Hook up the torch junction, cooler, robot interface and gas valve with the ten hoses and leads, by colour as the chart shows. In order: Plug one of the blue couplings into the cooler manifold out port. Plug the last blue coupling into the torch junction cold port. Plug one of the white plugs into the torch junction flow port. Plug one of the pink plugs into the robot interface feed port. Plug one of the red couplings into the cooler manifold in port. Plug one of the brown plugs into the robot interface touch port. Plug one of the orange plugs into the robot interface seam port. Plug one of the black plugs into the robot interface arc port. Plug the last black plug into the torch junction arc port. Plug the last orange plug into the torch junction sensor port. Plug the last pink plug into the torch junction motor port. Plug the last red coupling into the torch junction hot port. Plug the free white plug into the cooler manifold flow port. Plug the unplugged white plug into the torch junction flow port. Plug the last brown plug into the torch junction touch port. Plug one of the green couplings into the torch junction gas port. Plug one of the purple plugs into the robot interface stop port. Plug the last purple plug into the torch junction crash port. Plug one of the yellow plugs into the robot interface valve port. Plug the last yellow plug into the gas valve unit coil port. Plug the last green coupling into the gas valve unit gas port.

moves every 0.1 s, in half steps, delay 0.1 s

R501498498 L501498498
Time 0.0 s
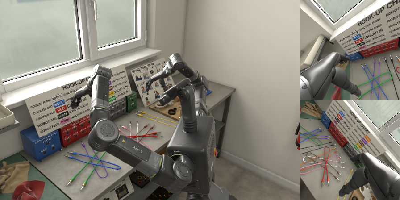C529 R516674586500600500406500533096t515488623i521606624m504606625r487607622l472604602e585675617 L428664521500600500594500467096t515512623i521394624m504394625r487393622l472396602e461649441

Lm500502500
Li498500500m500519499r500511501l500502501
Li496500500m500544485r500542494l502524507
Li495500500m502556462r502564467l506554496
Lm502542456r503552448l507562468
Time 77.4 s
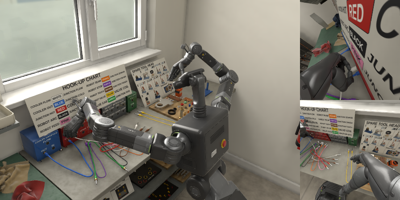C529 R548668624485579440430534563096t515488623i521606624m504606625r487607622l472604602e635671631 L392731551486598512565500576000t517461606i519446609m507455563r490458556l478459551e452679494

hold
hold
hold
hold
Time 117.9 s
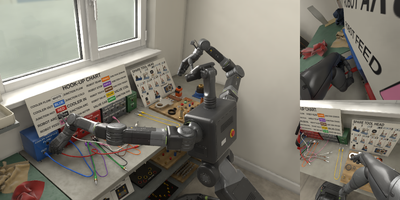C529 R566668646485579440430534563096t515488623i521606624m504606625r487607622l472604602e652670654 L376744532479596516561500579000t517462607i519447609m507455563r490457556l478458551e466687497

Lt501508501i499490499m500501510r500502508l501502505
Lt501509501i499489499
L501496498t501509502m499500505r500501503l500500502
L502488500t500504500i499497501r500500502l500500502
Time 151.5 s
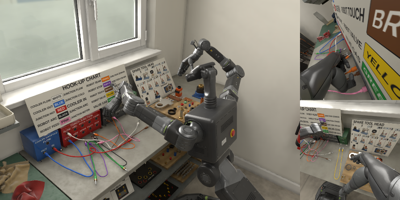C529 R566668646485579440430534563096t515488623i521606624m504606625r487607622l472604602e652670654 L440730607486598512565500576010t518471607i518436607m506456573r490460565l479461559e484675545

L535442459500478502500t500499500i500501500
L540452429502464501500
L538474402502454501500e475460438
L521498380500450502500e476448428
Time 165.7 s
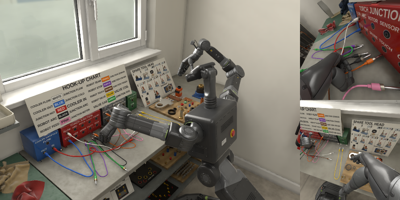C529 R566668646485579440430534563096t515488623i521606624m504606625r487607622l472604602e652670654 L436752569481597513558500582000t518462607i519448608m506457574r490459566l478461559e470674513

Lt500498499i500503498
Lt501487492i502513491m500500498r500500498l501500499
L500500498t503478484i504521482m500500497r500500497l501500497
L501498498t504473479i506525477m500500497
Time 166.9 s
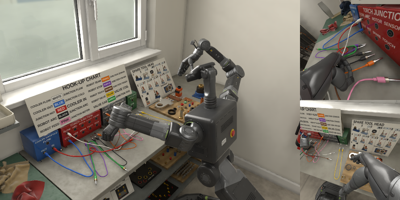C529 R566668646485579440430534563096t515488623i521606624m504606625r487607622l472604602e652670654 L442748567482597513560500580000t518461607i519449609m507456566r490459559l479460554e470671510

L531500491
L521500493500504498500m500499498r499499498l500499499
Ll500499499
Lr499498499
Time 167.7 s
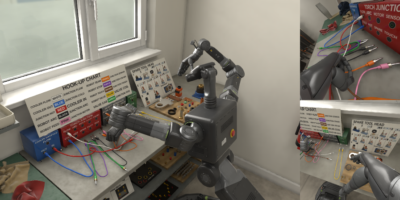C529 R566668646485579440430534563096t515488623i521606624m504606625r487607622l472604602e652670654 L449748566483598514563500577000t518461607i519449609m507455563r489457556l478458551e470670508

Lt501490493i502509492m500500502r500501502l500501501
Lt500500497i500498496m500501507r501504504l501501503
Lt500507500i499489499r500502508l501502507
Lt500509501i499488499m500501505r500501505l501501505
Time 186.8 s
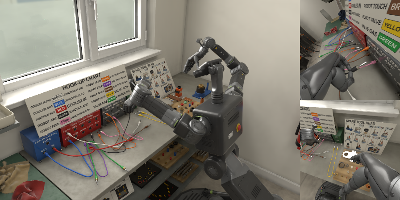C529 R577668660485579440430534563096t515488623i521606624m504606625r487607622l472604602e664670667 L469725611483598513562500578000t518463607i519447609m507455562r490457555l478458551e494662547

L490524533t504474480i506525478
L494514520500500500500t504475482i506524479
L498506509t503479485i505521483l500500499
L499502502t502483489i504518487m500499498r500499498l500499499
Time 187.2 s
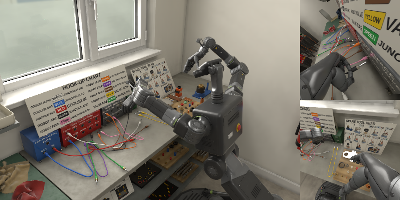C529 R578668660485579440430534563096t515488623i521606624m504606625r487607622l472604602e664670667 L467731619487599510561500579000t518462607i519447609m507455562r490457555l478458551e498669557

Lt501487492i503514490m500499499r500499499
hold
Lm500500501r500500501l501501501
hold
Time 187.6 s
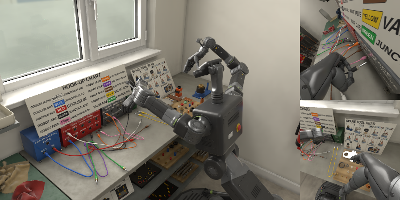C529 R578668659485579440430534563096t515488623i521606624m504606625r487607622l472604602e664670667 L467731619487599510562500579000t518463607i519447609m507454561r490456554l478457550e498669558

hold
hold
hold
L496498501
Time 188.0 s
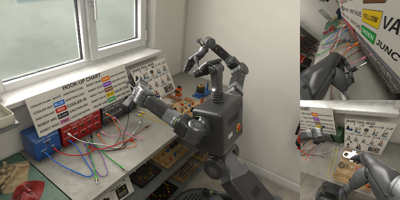C529 R578668659485579440430534563096t515488623i521606624m504606625r487607622l472604602e664670667 L467731619487599510562500579000t518463607i519447609m507454562r490456555l478458551e498669558

L491498506500504500500
L488498511500506500500
L484496512502506501500
L484496510
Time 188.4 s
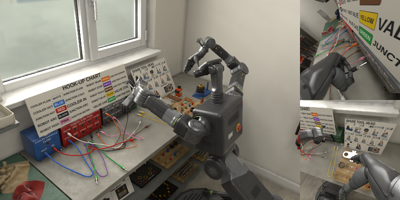C529 R578668659485579440430534563096t515488623i521606624m504606625r487607622l472604602e664670667 L466731621487599511563500578000t518463607i519447609m507454562r490456555l478458551e498670559

L486496510
L490498509500502500500
L490498509
L491498504
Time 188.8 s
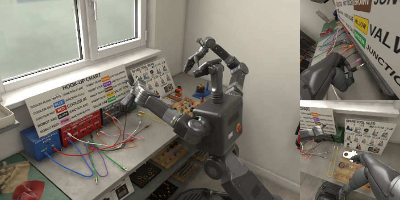C529 R578668659485579440430534563096t515488623i521606624m504606625r487607622l472604602e664670667 L463731623487598511565500576000t518463607i519447609m507454562r490456555l478458551e500671560

L493498504
hold
hold
Lt502485491i503516489m500501501r500501500
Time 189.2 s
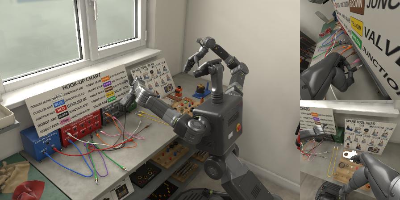C529 R578668659485579440430534563096t515488623i521606624m504606625r487607622l472604602e664670667 L461731624487598511565500576000t517463607i519447609m507454562r490456555l478458551e500672562

Lt502484490i504517488
Lt502481488i504519486
Lt503478485i505521482
L498496499t504477484i506522481
L492496502t504475482i506524479
L489496505t504474480i506525477
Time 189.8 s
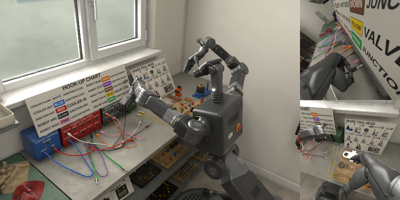C529 R578668659485579440430534563096t515488623i521606624m504606625r487607622l472604602e664670667 L461731625487598511565500576000t517463607i519447609m507455563r490457556l478458551e500672562

L487498507i507525477
R500498498 L485498508t505474480
L485496508502498501500
L485494508
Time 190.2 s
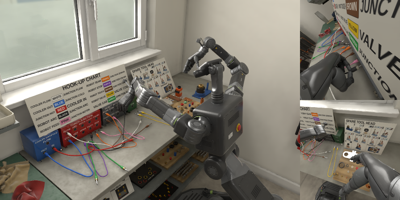C529 R578668659485579440430534563096t515488623i521606624m504606625r487607622l472604602e664670667 L460731626487599511565500576000t517462607i519447609m507455563r490457556l478458551e502674564

L483496508
L485498508500500502500
L489496505
hold
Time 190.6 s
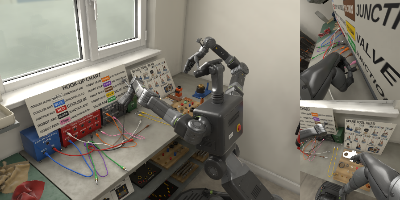C529 R578668659485579440430534563096t515488623i521606624m504606625r487607622l472604602e664670667 L458731627486598512564500576000t517462607i519447609m507455563r490457556l478458551e503675566

hold
hold
hold
L490496502
L487498505e507520513
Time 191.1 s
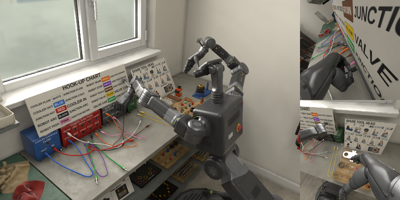C529 R578668659485579440430534563096t515488623i521606624m504606625r487607622l472604602e664670667 L458731628486598512565500576000t517462607i519447609m507455563r490457556l478458551e503675566

L487498507e507522513
L487498505e504518509
L488498503e503506505
L492498500e500496498
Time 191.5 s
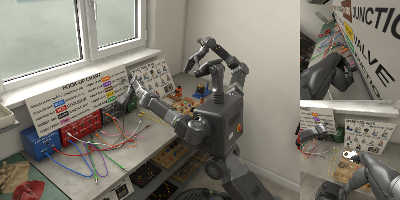C529 R578668659485579440430534563096t515488623i521606624m504606625r487607622l472604602e664670667 L457731628486598511565500576000t517462607i519447609m507455563r490457556l478458551e504678567

L497498495
L500498492
L502498493
hold
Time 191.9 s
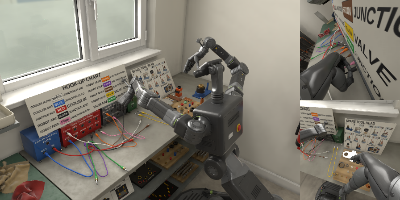C529 R578668660485579440430534563096t515488623i521606624m504606625r487607622l472604602e664670667 L457731628486598512565500576000t517462607i519447609m507455563r490457556l478458551e502677566

hold
Lt504476482i506524479
Lt505474480i507526477
Lt504476482i506523479m500500501r500500501l500500501
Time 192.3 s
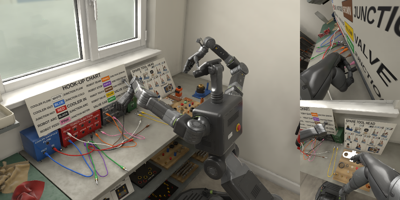C529 R578668660485579440430534563096t515488623i521606624m504606625r487607622l472604602e664670667 L457731628486598512565500576000t517462607i519447609m507455563r490457556l478458551e502676565

L499498496t503487493i503511490m500501505r500501504l501501503
Lt501501499i500495497m500501510r500502509l501502507
Lt501508500i499489499m500500507r500501506l500502505
Lt501509500i499489499m500500503l500501503
Lt500509501m499500502r500500502l500500502
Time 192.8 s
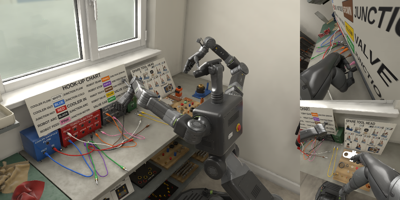C529 R578668659485579440430534563096t515488623i521606624m504606625r487607622l472604602e664670667 L457731628486598512564500576002t518466606i518440607m507456571r490459563l478461557e502676565

L500494498t500503500i500498500m499500503
L501484498
L508468490500504500500t500498500m500500502r500501501l501500501
L519456477500508500500r500501501
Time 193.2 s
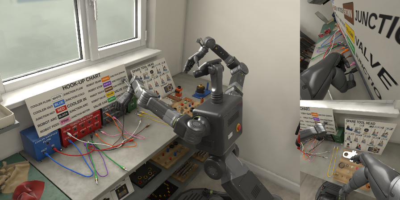C529 R578668660485579440430534562096t515488623i521606624m504606625r487607622l472604602e664670667 L457730627486598512565500576010t518471606i518436607m506456574r490459565l478460558e503676565

L519450458500512502500
L512454439502518501500r500500501l500500501
L491466420502524500500
L463480406502528500500
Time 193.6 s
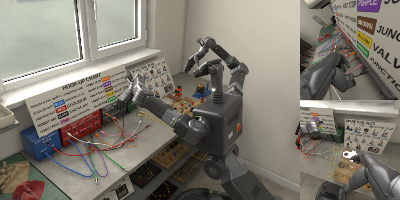C529 R578668659485579440430534562096t515488623i521606624m504606625r487607622l472604602e664670667 L460721619486598514572500570008t518469607i518436607m506457574r490460566l479461559e496667555

L436494398500530500500
L419500394500530500500
L410504392502530500500
L406504393502530501500
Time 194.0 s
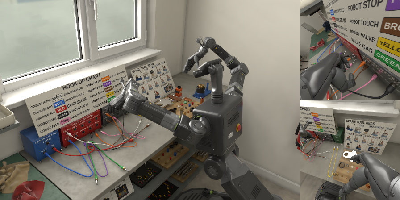C529 R578668659485579440430534562096t515488623i521606624m504606625r487607622l472604602e664670667 L448720600489598517584500554008t518469607i518436607m506457574r490460566l479461560e486663531

L406506391502530501500e483516377
L408508392502530501500e491518387
L417510401502528501500
L428514412502524501500
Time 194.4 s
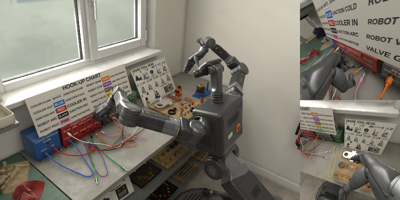C529 R578668659485579440430534563096t515488623i521606624m504606625r487607622l472604602e664670667 L430722580492598520593500536008t518469607i518436607m506457574r490460566l479461560e482666506

L447516433500520500500
L465514455500514500500
L482510476
L493504489
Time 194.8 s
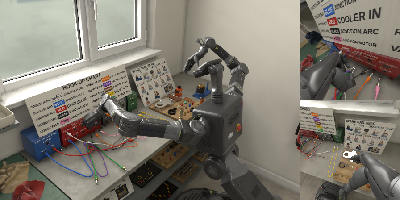C529 R577668659485579440430534563096t515488623i521606624m504606625r487607622l472604602e664670667 L420725568495598522597500524008t518469607i518436607m506457574r490460566l479461560e483671493

L499500494
hold
hold
L502498500500502500500
hold
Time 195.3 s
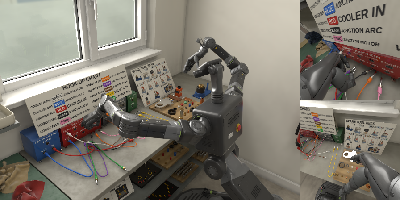C529 R577668659485579440430534563096t515488623i521606624m504606625r487607622l472604602e664670667 L419726567495597522597500524008t518469607i518436607m506457574r490460566l479461560e483671492

hold
L500508500
L497522505
L494542510
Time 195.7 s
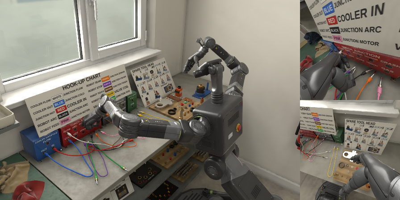C529 R578668659485579440430534563096t515488623i521606624m504606625r487607622l472604602e664670667 L419727567495597522597500523008t518469607i518436607m506457574r490460566l479461560e483672492

L493558514
L492568516
L492570518
L493564514500498502500
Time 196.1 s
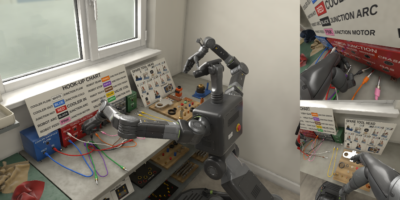C529 R577668659485579440430534563096t515488623i521606624m504606625r487607622l472604602e664670667 L417738570495598521597500523008t518469607i518436607m506457574r490460566l479461560e481676496

L496554509e495516522
L499542502
L500532500
L502522500
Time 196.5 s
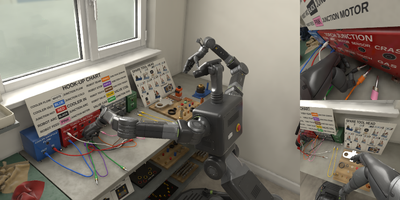C529 R578668659485579440430534563096t515488623i521606624m504606625r487607622l472604602e664670667 L416749572495597522597500524008t518469607i518436607m506457574r490460566l479461560e480679500

L500514500
hold
L501502498
hold
